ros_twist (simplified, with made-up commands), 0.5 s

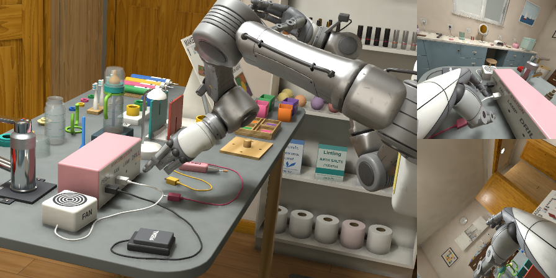R 574 -365 384, 65 76 8, 70 -63 34, 104, tips 9 -10 133, 25 112 135, 7 113 135, -11 113 131. L 668 25 79, 71 6 -70, 8 -100 -1, 24, tips 14 -23 133, 16 -79 135, 7 -47 75, -11 -46 66. Camera -20 1338 652, 37 -87 -32, -91 -41 7

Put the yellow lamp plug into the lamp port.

right_twist: {linear: {x: 0.001, y: 0.000, z: 0.000}, angular: {x: 0.00, y: 0.00, z: 0.00}}
right_gripper: {position: 0.104}
right_thumb: {thumb_x: 0.000, thumb_y: 0.000, thumb_z: 0.000}
right_index: {index_x: 0.000, index_y: 0.000, index_z: 0.000}
right_middle: {middle_x: 0.000, middle_y: 0.000, middle_z: 0.000}
right_ring: {ring_x: 0.000, ring_y: 0.000, ring_z: 0.000}
left_twist: {linear: {x: -0.099, y: -0.136, z: -0.024}, angular: {x: 0.00, y: -0.04, z: -0.37}}
left_gripper: {position: 0.027}
left_thumb: {thumb_x: 0.000, thumb_y: 0.000, thumb_z: 0.000}
left_index: {index_x: 0.000, index_y: 0.000, index_z: 0.000}
left_middle: {middle_x: 0.000, middle_y: 0.000, middle_z: 0.007}
left_ring: {ring_x: 0.000, ring_y: 0.003, ring_z: 0.006}
